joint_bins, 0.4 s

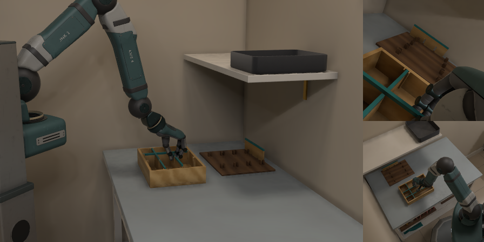R joints 34 40 126 -28 15, 486 -259 858, 16 8 -98, 69 -72 5, 0, tips 15 40 125, 25 55 126, 7 55 126. Torso joints 673. Base. Camera -907 -1031 1350, 86 46 -22, 47 -88 0

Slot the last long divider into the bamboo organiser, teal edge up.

128 132 127 126 128 0 128 118 132 129 132 129 129 133 131 128 128 128 128
